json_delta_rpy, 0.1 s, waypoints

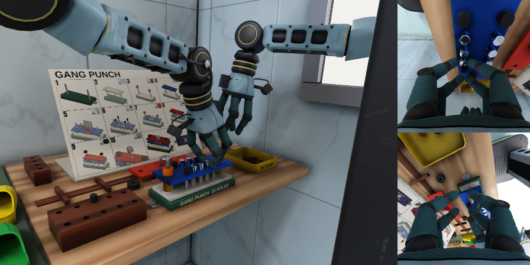R 367 -231 139, 6 19 -98, -95 31 0, 17, tips 19 -16 131, 19 17 131, -19 17 131, -19 -16 131. L 332 -152 83, 3 -35 -94, 100 9 0, 13, tips 18 13 130, 19 -16 131, -19 -7 131, -19 10 131. Base. Camera -121 232 295, 77 -58 -25, -59 -80 3

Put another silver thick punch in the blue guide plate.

{"right": {"position": {"x": 0.1, "y": -0.7, "z": -0.2}, "rotation": {"roll": -0.2, "pitch": 0.0, "yaw": 0.0}, "grip": 0.16, "thumb": {"thumb_x": 0.0, "thumb_y": 0.1, "thumb_z": 0.0}, "index": {"index_x": 0.0, "index_y": -0.8, "index_z": -0.2}, "middle": {"middle_x": 0.0, "middle_y": -0.7, "middle_z": -0.1}, "ring": {"ring_x": 0.0, "ring_y": 0.7, "ring_z": -0.1}}, "left": {"position": {"x": 0.9, "y": -0.2, "z": 6.6}, "rotation": {"roll": 0.8, "pitch": 0.0, "yaw": 0.1}, "grip": 0.17, "thumb": {"thumb_x": 0.1, "thumb_y": 3.0, "thumb_z": 0.3}, "index": {"index_x": 0.0, "index_y": -3.2, "index_z": 0.0}, "middle": {"middle_x": 0.0, "middle_y": -3.0, "middle_z": 0.1}, "ring": {"ring_x": 0.0, "ring_y": 3.0, "ring_z": 0.1}}, "base": {"forward": 0.1, "left": -0.1, "turn_left": 0.0}}
